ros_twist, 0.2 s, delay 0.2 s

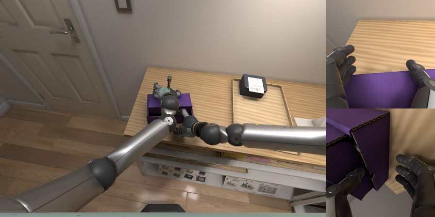R 540 -72 859, 63 43 -65, -71 -1 -70, 61, tips 0 -41 145, 23 38 146, 0 38 146, -23 37 146. L 722 -19 889, 85 4 -52, -5 -99 -15, 100, tips 0 61 145, 23 -57 147, 0 -57 147, -23 -58 146. Base. Head 0 53. Camera 129 -2 1508, 60 0 -80, 0 -100 0

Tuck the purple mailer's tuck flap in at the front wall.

right_twist: {linear: {x: -0.005, y: 0.001, z: -0.022}, angular: {x: 0.00, y: 0.00, z: 0.00}}
right_gripper: {position: 0.064}
right_thumb: {thumb_x: 0.000, thumb_y: 0.000, thumb_z: 0.000}
right_index: {index_x: 0.000, index_y: 0.000, index_z: 0.000}
right_middle: {middle_x: 0.000, middle_y: 0.000, middle_z: 0.000}
right_ring: {ring_x: 0.000, ring_y: 0.000, ring_z: 0.000}
left_twist: {linear: {x: -0.003, y: 0.000, z: 0.005}, angular: {x: 0.01, y: -0.26, z: -0.01}}
left_gripper: {position: 0.101}
left_thumb: {thumb_x: 0.000, thumb_y: 0.000, thumb_z: 0.000}
left_index: {index_x: 0.000, index_y: 0.000, index_z: 0.000}
left_middle: {middle_x: 0.000, middle_y: 0.000, middle_z: 0.000}
left_ring: {ring_x: 0.000, ring_y: 0.000, ring_z: 0.000}
cmd_vel: {linear: {x: 0.000, y: 0.000}, angular: {z: 0.00}}
head: {pan: 0.00, tilt: 0.00}
